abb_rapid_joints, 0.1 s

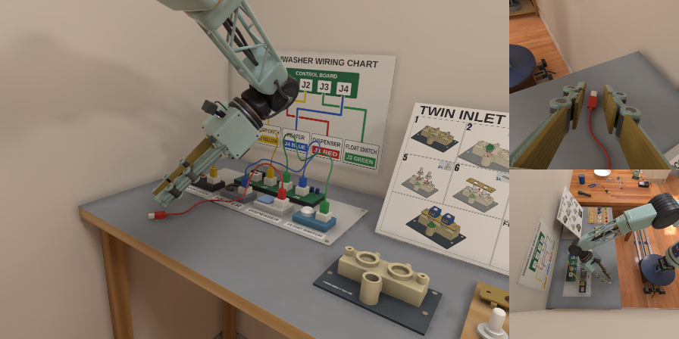R joints -9 70 52 30 96 36, 857 304 59, -62 41 -67, 56 83 -1, 31. Torso joints 151. Base. Camera 379 -294 379, 76 56 -33, 60 -80 3
MoveAbsJ [-9.1,69.9,52.2,30.2,95.8,35.9], vmax, fine, tool0;
g_MoveTo 30.7;
Set_torso [150.7];
Set_base [0.0,0.0,0.0];

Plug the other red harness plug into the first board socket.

MoveAbsJ [-9.0,70.1,52.4,30.7,95.5,35.4], vmax, fine, tool0;
Set_base [0.1,0.1,0.0];
